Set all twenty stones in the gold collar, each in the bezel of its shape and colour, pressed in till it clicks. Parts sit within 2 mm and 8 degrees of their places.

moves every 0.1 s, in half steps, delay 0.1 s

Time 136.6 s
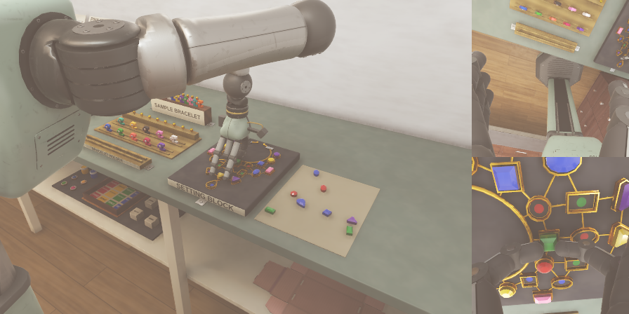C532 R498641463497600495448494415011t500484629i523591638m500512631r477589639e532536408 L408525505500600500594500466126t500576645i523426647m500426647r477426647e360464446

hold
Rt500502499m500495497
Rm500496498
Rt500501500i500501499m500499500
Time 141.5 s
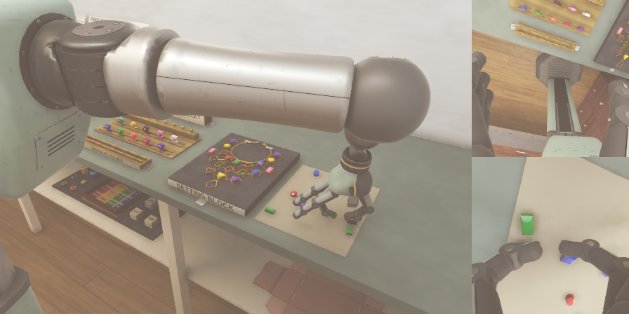C532 R562643401493600501402493519016t500483629i523602629m500516631r477602629e541541338 L408525504500600500594499466126t500576645i523426647m500426647r477426647e360465446

R515512483500516498500
R508506494
R500500498
hold
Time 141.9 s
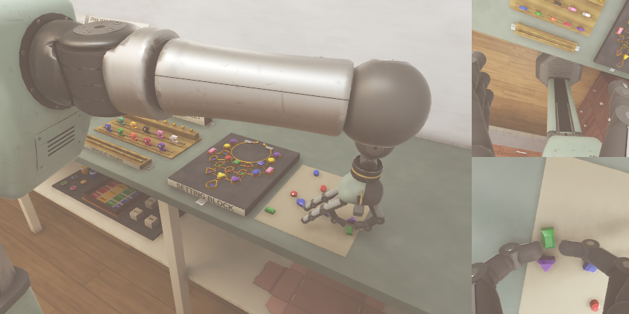C532 R564645399494600501404494526016t500483629i523602629m500516631r477602629e541542337 L408525505500600500594499466126t500576645i523426647m500426647r477426647e360465446

hold
R498502498
R498506498
R498508498
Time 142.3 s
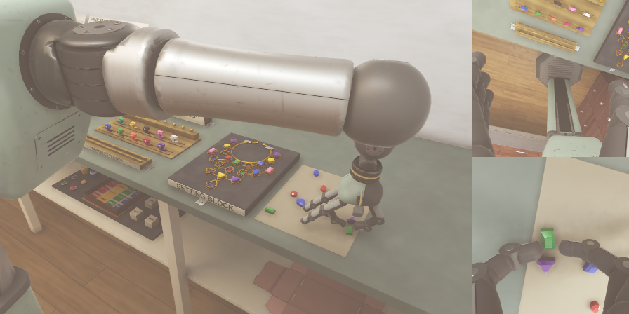C532 R564646399494600501404494526016t500483629i523602629m500516631r477602629e541542337 L408525505500600500594500466126t500576645i523426647m500426647r477426647e360465446

R498506498
R498504498
R498502498
hold
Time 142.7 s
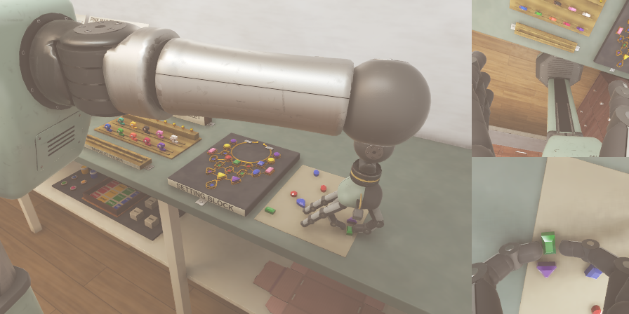C532 R564648399494600501404494526016t500483629i523602629m500516631r477602629e541542338 L408525505500600500594500466126t500576645i523426647m500426647r477426647e360465446

hold
R498498500
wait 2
R498498498
Rt500503500m500496500
Rt500505500m500495500
Rm500495500
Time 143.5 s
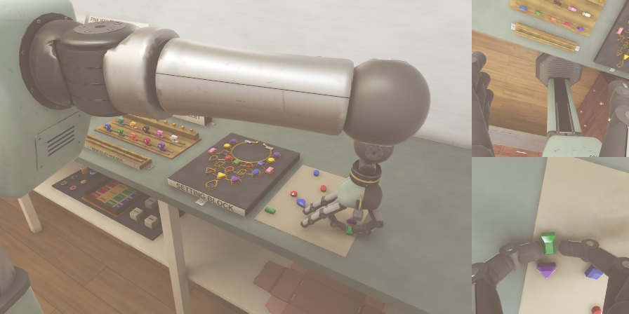C532 R564648399494600501404494526012t500485629i523602629m500514631r477602629e541542338 L408525505500600500594500466126t500576645i523426647m500426647r477426647e360465446

Rt500504500m500495500
Rt500499500m500499499
Rt500500499i500497503m500496497r500497503
R496494500i500495504r500494505
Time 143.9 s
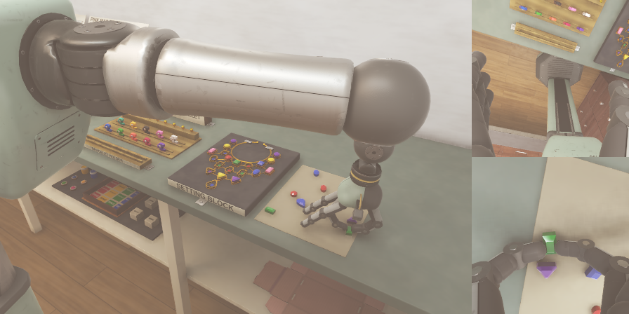C532 R564648399494600501404494526008t500486629i523602629m500511631r477602629e541542338 L408525505500600500594499466126t500576645i523426647m500426647r477426647e360465446

R496488500t500502499i500494505m500496499
R487478509i500494505r500495504
R471472522500504500500i500494505r500494504
R452470537500506500500i500493505r500494504
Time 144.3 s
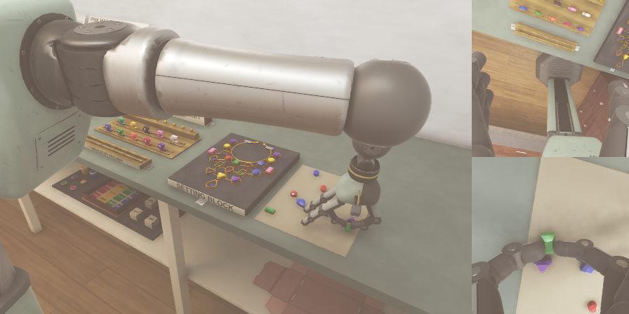C532 R561644401494600501404494528008t500486629i523595635m500511631r477596635e541541337 L408525505500600500594500466126t500576645i523426647m500426647r477426647e360465446

R435474552500508500500t500503498i500496503
R426478561500510500500m500496498r500496503
R424482561500510500500i500498501
R422484563500510500500
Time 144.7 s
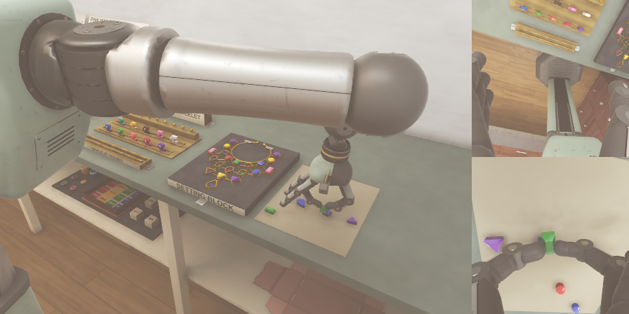C532 R546639414495600502406494534008t500486629i523591638m500511631r477590639e542541344 L408525505500600500594500466126t500576645i523426647m500426647r477426647e360465446

R422486563500510500500e510488560
R422486563502510502500e510484565
R422486565502510502500 Le508504499
R422490563500510500500e503492578
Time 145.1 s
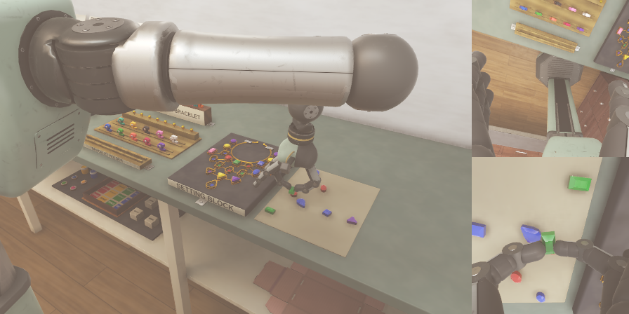C532 R529637428494600503409494541008t500486629i523589639m500511631r477589639e544538358 L408525505500600500594500466126t500576645i523426647m500426647r477426647e359464446

R422490563500510500500e495490586
R424492563500510500500e495490586
R422496561500510500500e488498589
R427498557500510500500e485498583
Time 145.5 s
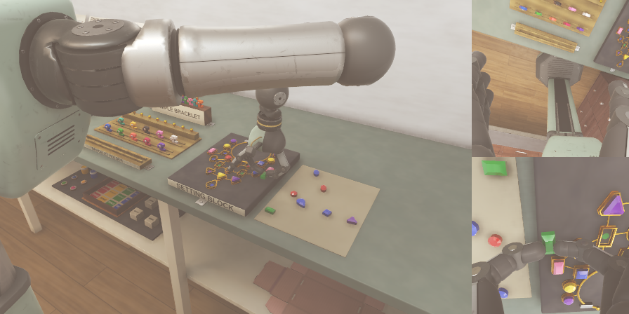C532 R513636442495600503413494548008t500486629i523589639m500511631r477589639e543537377 L408525505500600500594500466126t500576645i523426647m500426647r477426647e360464446

R437502552502510502500
R454510537502508502500
R469516522
R485514509500502500500
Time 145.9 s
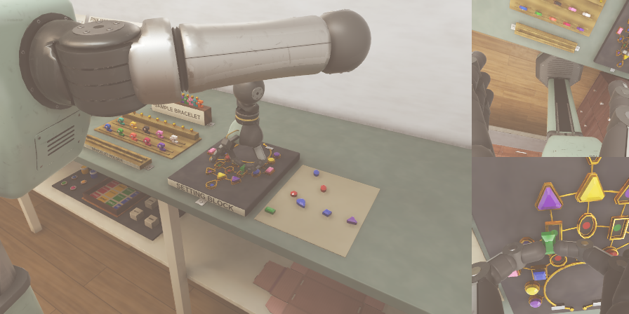C532 R503638451494600503415494553008t500486629i523589639m500511631r477589639e541537388 L408525505501600500594499466126t500576645i523426647m500426647r477426647e360465446

hold
hold
hold
R498500498
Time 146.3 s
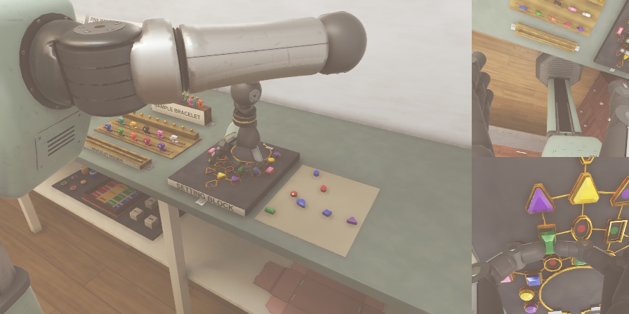C532 R502639451494600503416494554008t500486629i523589639m500511631r477589639e540538390 L408525505500600500594500466126t500576645i523426647m500426647r477426647e360465446

R500502498500502498500
R500504498
R498504498
R498504498
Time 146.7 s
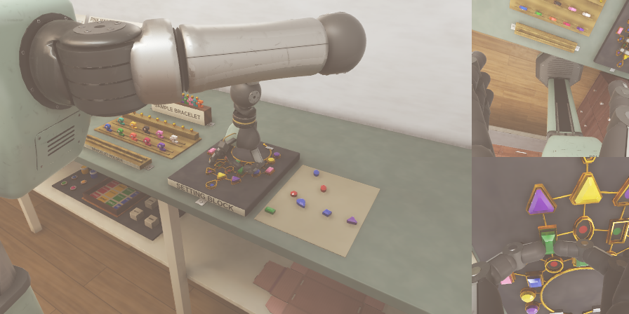C532 R502640451495600503416494554008t500486629i523589639m500511631r477589639e540539390 L408525505500600500594500466126t500576645i523426647m500426647r477426647e360465446

R498502498
R498500498
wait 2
Rt500501499m500498499
Rt500500501m500499500
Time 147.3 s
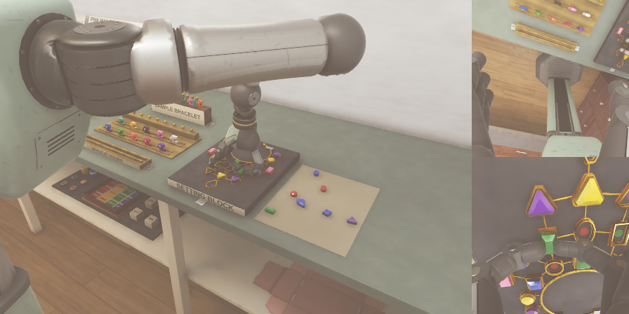C532 R502641451495600503416494554008t500486629i523589639m500511631r477589639e540539390 L408525505500600500594500466126t500576645i523426647m500426647r477426647e360465446

Rt500499500m500501500
hold
Rt500498500m500502500
Rt500497500i500505497m500504500r500505497
Rt500499500i500509494r500509494
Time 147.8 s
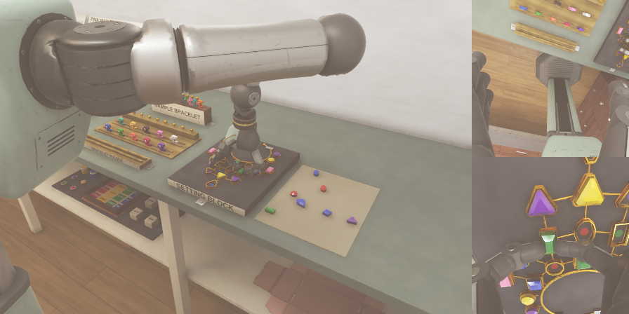C532 R502641451495600503416494554010t500485629i523589639m500512631r477589639e540539390 L408525505500600500594500466126t500576645i523426647m500426647r477426647e360465446

Ri500510492r500510492
Ri500508494r500506495
Ri500504496r500504497
Rr500503498
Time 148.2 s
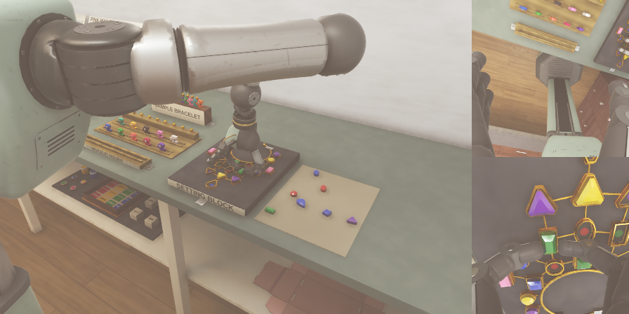C532 R502641451495600503416494554014t500484629i523598633m500515631r477597634e540539390 L408525505500600500594500466126t500576645i523426647m500426647r477426647e360465446

Ri500504496r500504497
R498496500502500502500i500502498r500504497
R498490500504500506500
R492486502504500506500
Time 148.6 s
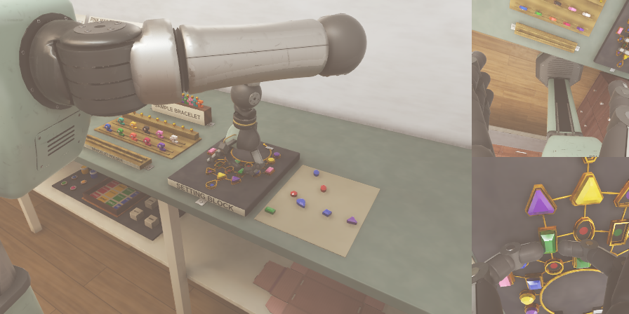C532 R502641451494600504416493554014t500484629i523597634m500515631r477601631e540539390 L408525505500600500594499466126t500576645i523426647m500426647r477426647e360465446

R481488509504500506500i500502498r500502498
R477496511
R486510505i500503497
R498518500
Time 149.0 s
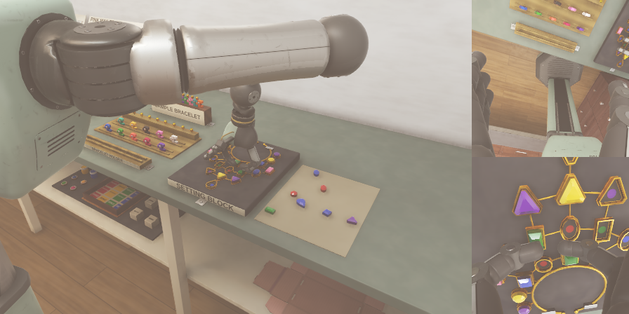C532 R499640453491599506417489554013t500484628i523595636m500515631r477601631e540539389 L408525505500600500594499466126t500576645i523426647m500426647r477426647e360465446

R502522496t500499501i500505496
R502524494
Rt500496505
Ri500504496
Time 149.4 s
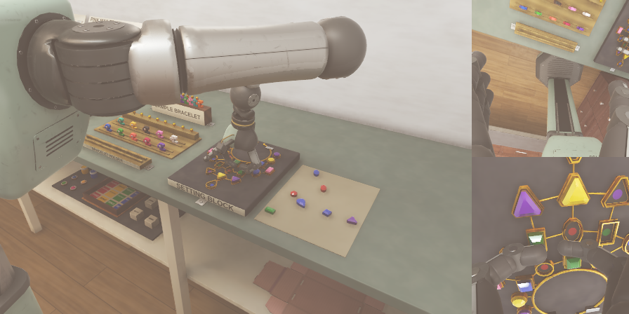C532 R499641453491599507417489554010t500488623i523598633m500515631r477601631e540540389 L408525504501600500594499466126t500576645i523426647m500426647r477426647e360465446

Rt500493508i500504496
Rt500492509
R498504498t500489510m500502499
R500486498t500487511
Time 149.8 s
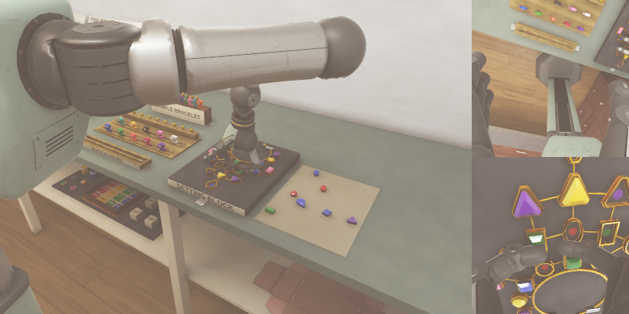C532 R499641453491599506417489554011t500487625i523599633m500515631r477601631e540540390 L408525504501600500594499466126t500576645i523426647m500426647r477426647e360465446

R514476493500498500500t500487510e503486486
R533474488500494500500t500489506m500501500e505482478
R555478483500490500500t500498500e510488465
R577486477500486498500t500505496e509494459
